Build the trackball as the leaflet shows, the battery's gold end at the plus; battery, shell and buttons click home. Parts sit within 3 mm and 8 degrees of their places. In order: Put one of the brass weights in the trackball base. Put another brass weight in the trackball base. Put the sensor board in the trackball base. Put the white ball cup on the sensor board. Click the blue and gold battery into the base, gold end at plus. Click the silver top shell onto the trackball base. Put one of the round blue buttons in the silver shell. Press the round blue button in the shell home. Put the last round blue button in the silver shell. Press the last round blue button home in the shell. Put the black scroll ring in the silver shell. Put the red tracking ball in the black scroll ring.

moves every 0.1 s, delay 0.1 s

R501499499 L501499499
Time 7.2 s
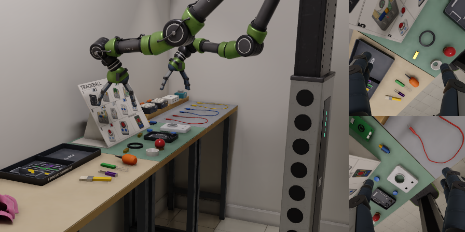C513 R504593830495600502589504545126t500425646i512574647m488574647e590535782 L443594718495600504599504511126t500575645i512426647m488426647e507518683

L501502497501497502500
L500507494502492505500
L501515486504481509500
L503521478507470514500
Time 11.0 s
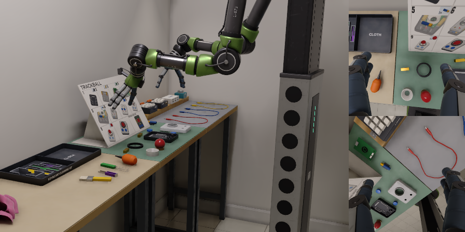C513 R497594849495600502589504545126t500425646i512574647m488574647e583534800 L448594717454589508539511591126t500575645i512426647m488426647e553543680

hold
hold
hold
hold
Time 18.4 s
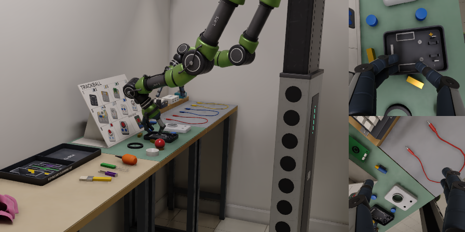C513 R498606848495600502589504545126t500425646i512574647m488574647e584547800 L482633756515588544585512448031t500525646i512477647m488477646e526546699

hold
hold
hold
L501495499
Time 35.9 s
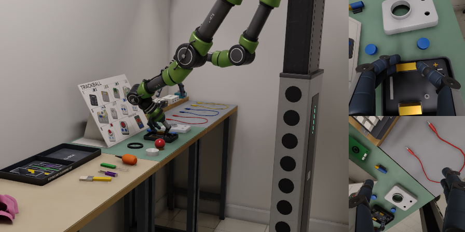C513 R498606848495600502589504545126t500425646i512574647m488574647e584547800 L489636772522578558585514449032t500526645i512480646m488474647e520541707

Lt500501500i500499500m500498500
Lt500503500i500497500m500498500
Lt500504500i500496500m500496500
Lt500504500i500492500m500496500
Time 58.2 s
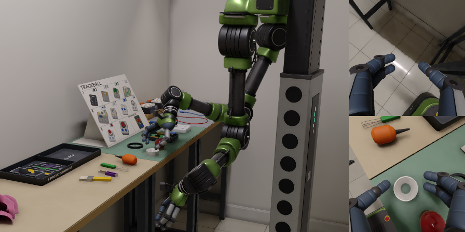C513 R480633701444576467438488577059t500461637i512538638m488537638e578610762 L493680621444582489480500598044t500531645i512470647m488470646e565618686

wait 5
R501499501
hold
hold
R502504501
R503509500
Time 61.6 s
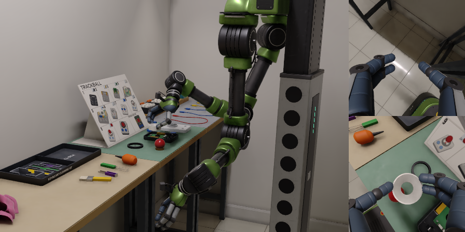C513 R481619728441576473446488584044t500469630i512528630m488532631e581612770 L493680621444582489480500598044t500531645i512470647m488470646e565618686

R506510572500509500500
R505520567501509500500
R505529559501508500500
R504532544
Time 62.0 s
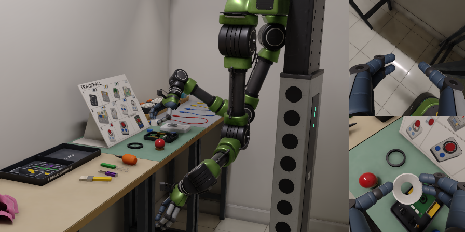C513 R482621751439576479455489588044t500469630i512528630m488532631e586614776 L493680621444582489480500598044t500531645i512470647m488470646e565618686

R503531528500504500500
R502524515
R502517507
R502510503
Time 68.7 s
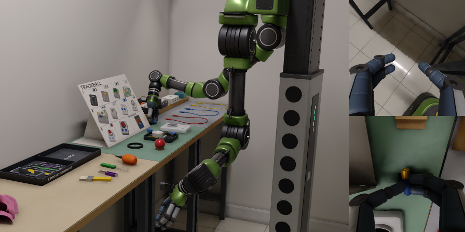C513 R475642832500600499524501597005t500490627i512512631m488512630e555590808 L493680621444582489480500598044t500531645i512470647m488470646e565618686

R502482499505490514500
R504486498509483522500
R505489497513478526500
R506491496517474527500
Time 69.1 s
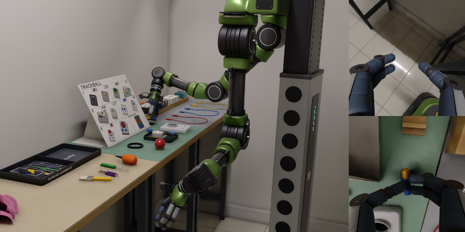C513 R475637832487599503515499599005t500490627i512512631m488512630e559595806 L493680621444582489480500598044t500531645i512470647m488470646e565618686

R507491495520472526500
R507489494523470525500
R507487492526468523500
R507485489528466521500t500508496i500489493
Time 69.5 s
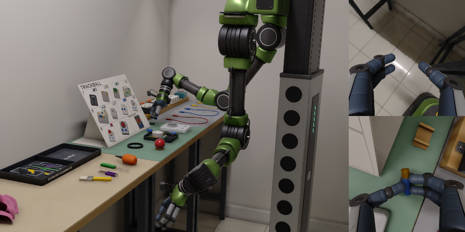C513 R476634831453587514485476596005t500490627i512512631m488512630e573606798 L493680621444582489480500598044t500531645i512470647m488470646e565618686

R507484486530464519500
R507483482531463516500
R507482478533461514500
R507483474534459511500
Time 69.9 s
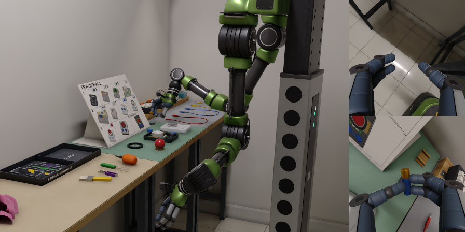C513 R477628826429569516460442571005t500490627i512512631m488512630e582611792 L493680621444582489480500598044t500531645i512470647m488470646e565618686

R507484471534457508500
R507486467534456506500
R507489465534455503500
R508491462533454501500t500507497m500489493
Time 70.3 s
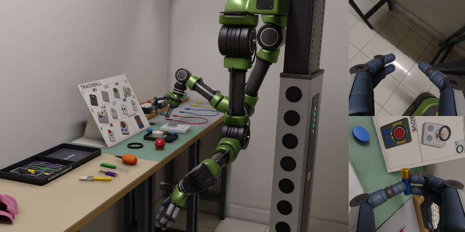C513 R479623818419558506446421528005t500490627i512512631m488512630e586613788 L493680621444582489480500598044t500531645i512470647m488470646e565618686

R509494461532454498500
R510496461531454497500
R511498460530455495500
R512499461529455494500
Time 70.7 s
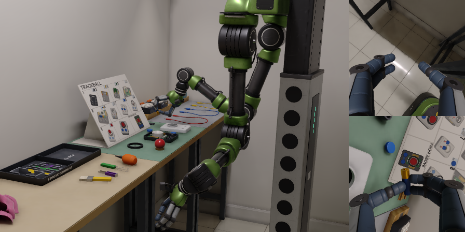C513 R482621804422560483448422464005t500490628i512512631m488512630e589614783 L493680621444582489480500598044t500531645i512470647m488470646e565618686

R513501462528455493500
R514501463527455492500
R515502464526456491500
R515502465525456491500
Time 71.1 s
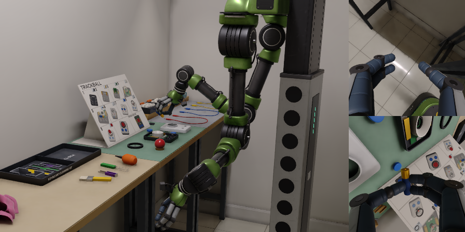C513 R486622793437571470469440426005t500490628i512512631m488512630e589614781 L493680621444582489480500598044t500531645i512470647m488470646e565618686

R515502466524456491500t500507498i500488492
R514501467524455490500
R514501467524455490500
R513501467523455491500
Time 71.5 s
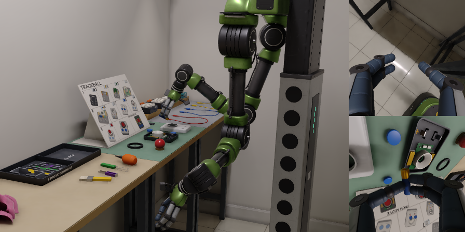C513 R491623782461585466506466406005t500489629i512511631m488511630e587614778 L493680621444582489480500598044t500531645i512470647m488470646e565618686

R513502467523454491500t500509495i500489492
R512502467522454492500
R510504467522453492500
R508509465521453494500
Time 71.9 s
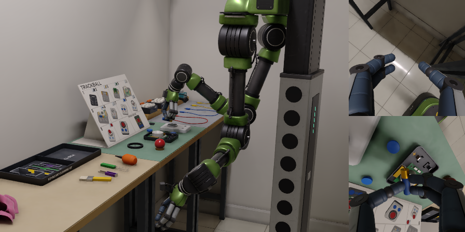C513 R496624771485596476550487415005t500489629i512511630m488511630e586614774 L493680621444582489480500598044t500531645i512470647m488470646e565618686

R507516464520453495500
R506523468516460497500
R506526476510471498500
R505525485505482499500
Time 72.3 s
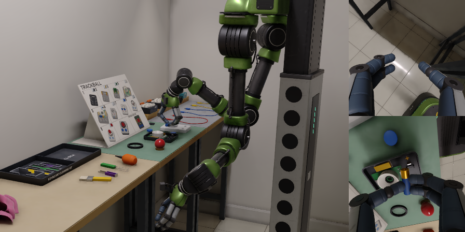C513 R498628761498600495586499448005t500489629i512511630m488511630e588614770 L493680621444582489480500598044t500531645i512470647m488470646e565618686

R504520493
R503513497
hold
hold
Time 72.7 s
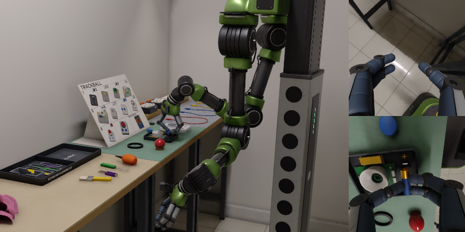C513 R499636757500600500593500462005t500489629i512511630m488511630e592615770 L493680621444582489480500598044t500531645i512470647m488470646e565618686

hold
hold
R502503501t500508497
R502507502500499500500
R502509502
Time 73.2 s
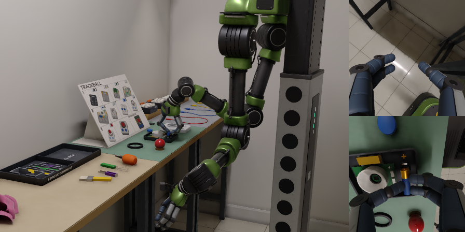C513 R499636757500600499593500463005t500489629i512511630m488511630e592615770 L493680621444582489480500598044t500531645i512470647m488470646e565618686

R502509501t500506497i500491494m500492495
Rt500502499i500497498m500497498
Rt500499500i500501500m500501500
Rt500498500i500502500m500502500
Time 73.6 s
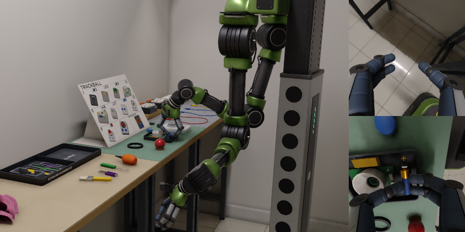C513 R499639757500600499593500463006t500488629i512511630m488511630e593616770 L493680621444582489480500598044t500531645i512470647m488470646e565618686

Rt500497500i500503500m500503500
Rt500498500
hold
hold
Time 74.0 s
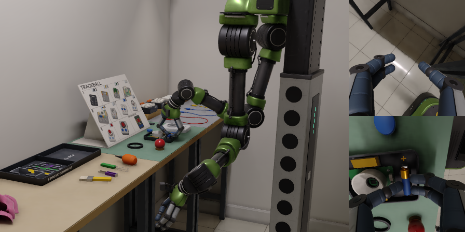C513 R500639757500600499593500463012t500485629i512514631m488514630e594616770 L493680621444582489480500598044t500531645i512470647m488470646e565618686

R501497501
R501494502501500500500
R500491503
R500490503
hold
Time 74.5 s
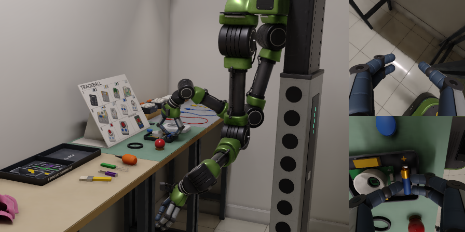C513 R499638758500600500593500463012t500485629i512514631m488514630e593616770 L493680621444582489480500598044t500531645i512470647m488470646e565618686

hold
Rt500499500
Rt500504500i500496500m500496500
Rt500505500i500495500m500495500
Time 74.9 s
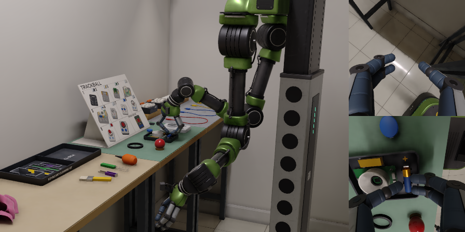C513 R499637758500600500593500463012t500485629i512514631m488514630e592615770 L493680621444582489480500598044t500531645i512470647m488470646e565618686

Rt500505500i500495500m500495500
Rt500505500i500495500m500495500
Rt500505500i500495500m500495500
Rt500505500i500495500m500495500
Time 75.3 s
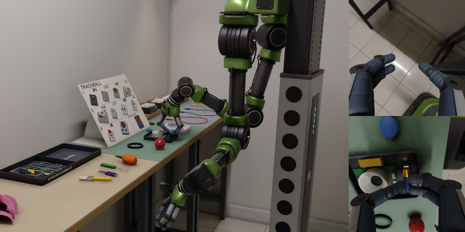C513 R499636758500600500593500463000t500491629i512508631m488508631e592615770 L493680621444582489480500598044t500531645i512470647m488470646e565618686

Rt500503498i500498499m500498499
R501502501t500507495i500494497m500495497
R501505501t500511492i500491495m500491495
R502509500t500509494m500492496
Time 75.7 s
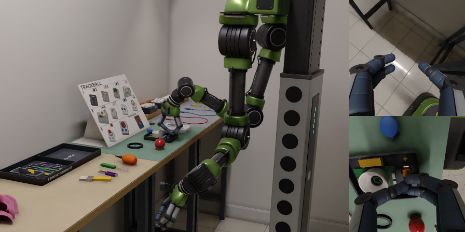C513 R499637758500600500593500463000t500496627i512504630m488504629e592615770 L493680621444582489480500598044t500531645i512470647m488470646e565618686

R502511500t500504498i500496498m500496498
R502513500t500502499i500498499m500498499
R501516500t500506496i500495497m500495497
R501515501t500508495i500493496m500493496
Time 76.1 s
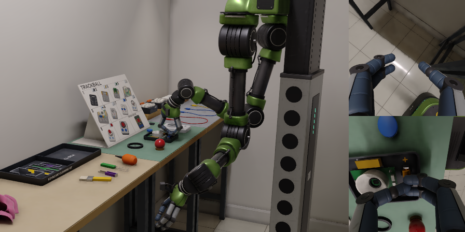C513 R499639758500600500593500463000t500498626i512503628m488503628e593616771 L493680621444582489480500598044t500531645i512470647m488470646e565617686

R501517501
R501516501m500493498
hold
hold
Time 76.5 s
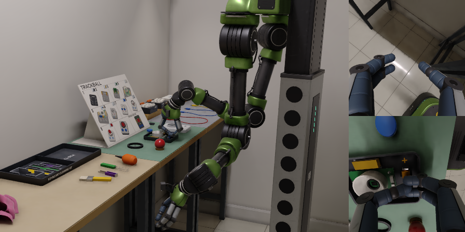C513 R499640758499600500593501463000t500499624i512502626m488502626e594616771 L493680621444582489480500598044t500531645i512470647m488470646e565617686

Ri500494500
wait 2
R501509501
R501502501
R500489501
R500477501i500494499
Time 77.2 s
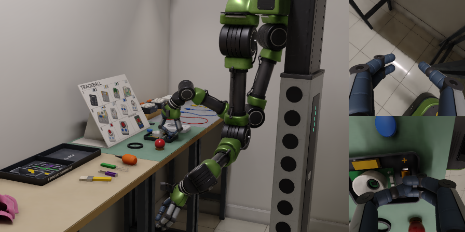C513 R499640758499600500593501463000t500499625i512502627m488502627e594616771 L493680621444582489480500598044t500531645i512470647m488470646e565618686

R501472501
R502473500t500505498i500496498m500496498
R502482500t500504498
Rt500504498i500497498m500497498
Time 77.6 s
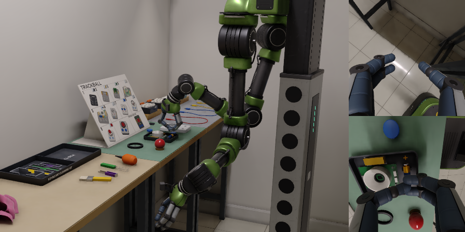C513 R499632758500600500593500463000t500498627i512502629m488502629e591615770 L493680621444582489480500598044t500531645i512470647m488470646e565618686

Rt500503499i500497499m500497499
hold
Rt500502499i500497499m500497499
Rt500500501i500499500m500499500
Rt500498501i500501500m500501500
Rt500495504i500505504m500504504
Rt500479515i500520514m500520514
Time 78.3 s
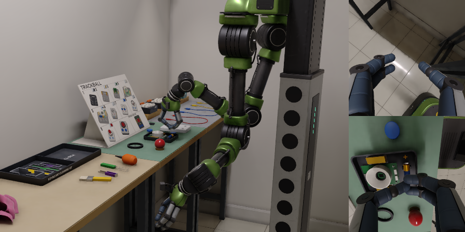C513 R499631758500600500593500463000t500496629i512503631m488503630e590615770 L493680621444582489480500598044t500531645i512470647m488470646e565618686

Rt500453520i500543519m500539520
Rt500443513i500556513m500555513
Rt500452502i500549502m500547503
Rt500473497m500529497
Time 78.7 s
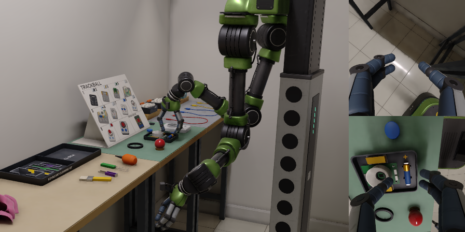C513 R499631758500600500593500463070t500454649i512543651m488541651e590615770 L493680621444582489480500598044t500531645i512470647m488470646e565618686

Ri500514496m500517496
Rt500494498i500506498
Rt500497499i500502499m500503498
R501497501498504501500t500504500i500496500m500496500
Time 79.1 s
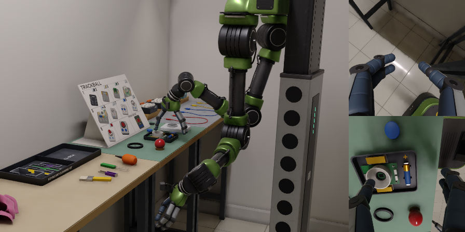C513 R499631758500600500593500463126t500427646i512572647m488572647e590615770 L493680621444582489480500598044t500531645i512470647m488470646e565618686

R501492502496509502500t500505500i500495500
R502488505491519505500i500495500m500495500
R503486507485529507500t500502500i500499500m500499500
R503487510480537509500t500506502i500496501m500496501
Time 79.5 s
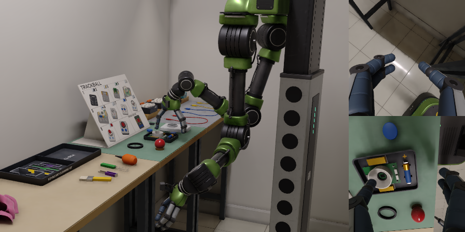C513 R499628759497600494588500452119t500431646i512567647m488567647e590615770 L493680621444582489480500598044t500531645i512470647m488470646e565618686

R502488512478542510500t500502500i500498500m500498500 L501499500
R502489513476543510500t500507501i500494501m500495501
R501490514476543510500t500515502i500489502m500489502
R502490515475543510500t500502500i500498500m500498500
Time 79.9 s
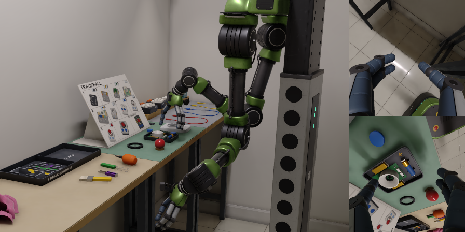C513 R499625761482596477563493423112t500435647i512564647m488564648e593616772 L493680621444582489480500598044t500531645i512470647m488470646e565618686

R502490517475543510500t500493498i500504498m500504498
R502490518474543510500i500507498
R502491519473542510500
R504492520472542509500
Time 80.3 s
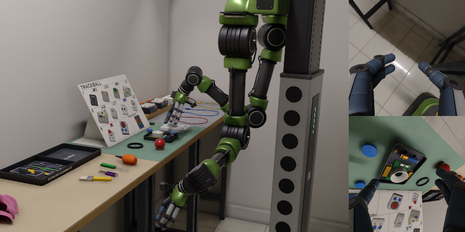C513 R499622766459584465523473407111t500435646i512563647m488564647e598617774 L493680621444582489480500598044t500531645i512470647m488470646e565618686

R504492522472542508500
R506493523471543507500
R506494523470543506500
R507495523468543505500
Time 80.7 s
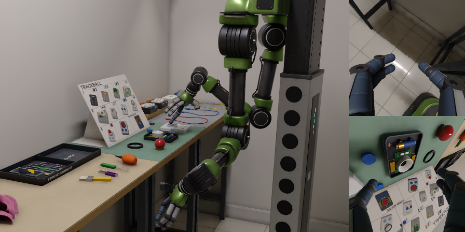C513 R499619774433566467480441422115t500433645i512565647m488565646e607618776 L493680621444582489480500598044t500531645i512470647m488470646e565618686

R507496524467543504500
R507498524466543503500
R507500524465543502500
R507502524464544500500
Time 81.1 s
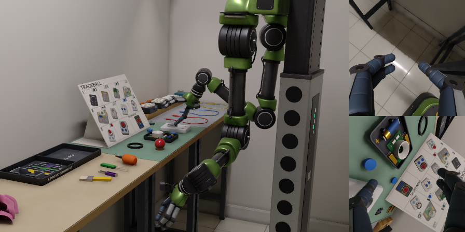C513 R500617781418554481455418464115t500433645i512565647m488565646e612618776 L493680621444582489480500598044t500531645i512470647m488470646e565618686

R507504524464544499500
R506506524464543497500
R506508524464543495500
R505509523464543493500
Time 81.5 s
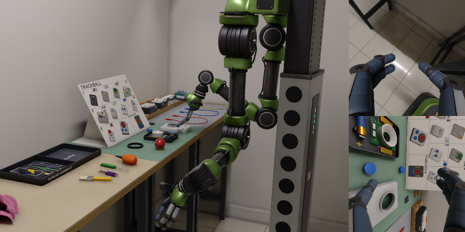C513 R502619789415552501450416522115t500433645i512565647m488565646e613618775 L493680621444582489480500598044t500531645i512470647m488470646e565618686

R505510522464542492500
R505512521465542491500
R505512519466541489500
R505512517467540488500
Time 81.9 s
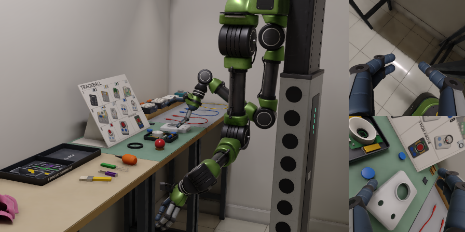C513 R503622796423562516462436567115t500433645i512565647m488565646e611618776 L493680621444582489480500598044t500531645i512470647m488470646e565618686

R505512516468539486500
R505511514469539485500
R505510512469538484500
R505509510472535485500
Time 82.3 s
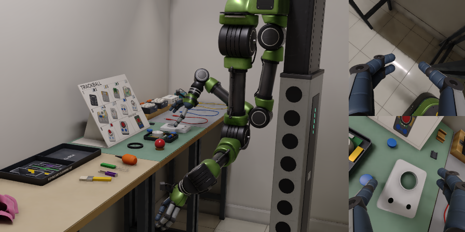C513 R504626802442579521492469595115t500433645i512565647m488565646e606618779 L493680621444582489480500598044t500531645i512470647m488470646e565618686

R504509508475531486500
R503509505482524489500
R503509503488516493500
R502506501493509496500
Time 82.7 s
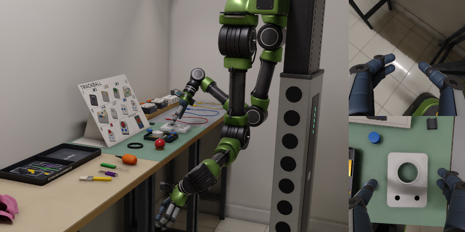C513 R506630805464592513526497596115t500433645i512565647m488565646e600617782 L493680621444582489480500598044t500531645i512470647m488470646e565618686

hold
hold
R501500500500501500500
hold
